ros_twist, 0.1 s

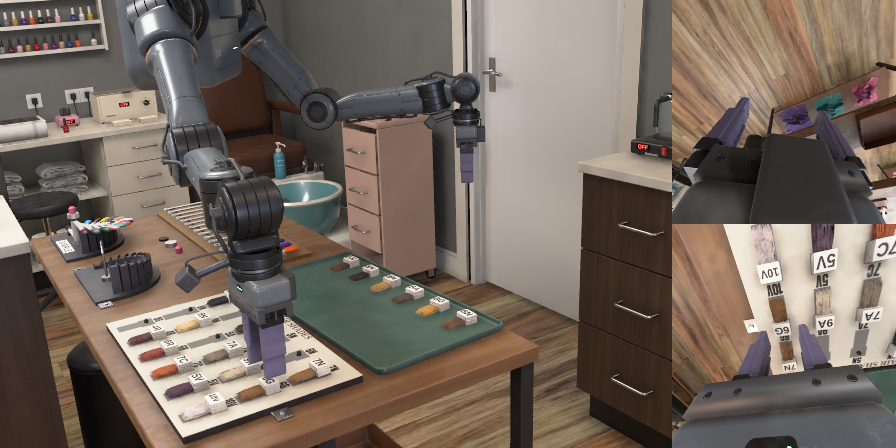R 329 -794 55, 0 0 -100, -61 79 0, 41. L 614 183 56, 0 0 -100, 0 -100 0, 94. Base. Camera 573 -1651 511, -15 94 -30, 99 14 -7

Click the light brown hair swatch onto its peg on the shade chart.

right_twist: {linear: {x: 0.185, y: 0.151, z: -0.005}, angular: {x: 0.00, y: 0.00, z: 0.00}}
right_gripper: {position: 0.041}
left_twist: {linear: {x: 0.000, y: 0.000, z: 0.000}, angular: {x: 0.00, y: 0.00, z: 0.00}}
left_gripper: {position: 0.094}
cmd_vel: {linear: {x: 0.000, y: 0.000}, angular: {z: 0.00}}
